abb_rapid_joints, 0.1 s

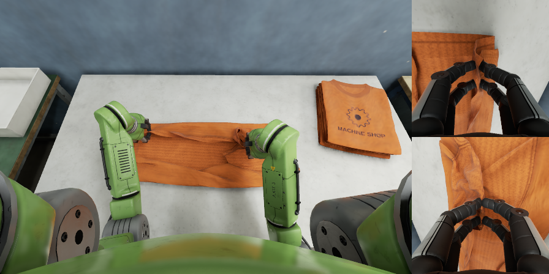R joints -8 -31 29 129 126 135 -47, 380 -171 88, 36 -1 -93, -93 -5 -36, 0, tips 18 -2 147, 18 10 145, -18 9 147, -18 -6 148. L joints 10 -26 42 103 143 120 -50, 459 247 53, 36 0 -93, 93 -1 36, 0, tips 18 2 147, 18 -14 147, -18 -12 146, -18 4 147. Torso joints 694. Base. Head 0 63. Camera 94 0 720, 45 0 -89, 0 -100 0
T_ROB_R: MoveAbsJ [-8.1,-30.6,29.1,128.9,125.7,135.3,-47.2], vmax, fine, tool0;
T_ROB_R: g_MoveTo 0.0;
T_ROB_R: Set_thumb [17.8,-2.2,147.3];
T_ROB_R: Set_index [18.4,9.6,144.6];
T_ROB_R: Set_middle [-18.4,9.5,146.9];
T_ROB_R: Set_ring [-18.4,-6.0,147.7];
T_ROB_L: MoveAbsJ [9.7,-26.0,41.6,102.5,142.7,119.9,-49.8], vmax, fine, tool0;
T_ROB_L: g_MoveTo 0.0;
T_ROB_L: Set_thumb [18.5,1.8,146.9];
T_ROB_L: Set_index [18.4,-13.6,146.7];
T_ROB_L: Set_middle [-18.4,-12.2,146.2];
T_ROB_L: Set_ring [-18.4,3.6,147.2];
Set_torso [693.8];
Set_base [0.0,0.0,0.0];
Set_head [0.0,63.1];

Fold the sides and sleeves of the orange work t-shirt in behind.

T_ROB_R: MoveAbsJ [-8.8,-32.4,22.0,133.1,132.3,124.9,-41.0], vmax, fine, tool0;
T_ROB_R: Set_thumb [18.2,31.0,122.6];
T_ROB_R: Set_index [18.4,-31.8,115.5];
T_ROB_R: Set_middle [-18.4,-36.1,111.4];
T_ROB_R: Set_ring [-18.4,38.8,110.1];
T_ROB_L: MoveAbsJ [10.2,-27.8,38.8,105.3,146.2,114.4,-47.3], vmax, fine, tool0;
T_ROB_L: Set_thumb [18.3,-31.6,122.4];
T_ROB_L: Set_index [18.4,33.1,113.2];
T_ROB_L: Set_middle [-18.4,31.6,114.4];
T_ROB_L: Set_ring [-18.4,-40.5,109.7];
